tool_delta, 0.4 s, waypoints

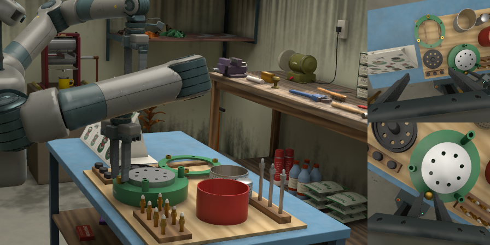R -171 559 1709, 0 100 0, 74 0 -67, 33. L -155 321 2000, 0 100 0, 40 0 -92, 128. Base. Camera 646, 1 22 98, 100 -4 0

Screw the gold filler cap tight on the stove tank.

R500500500500501499493 L500500500 B500500500
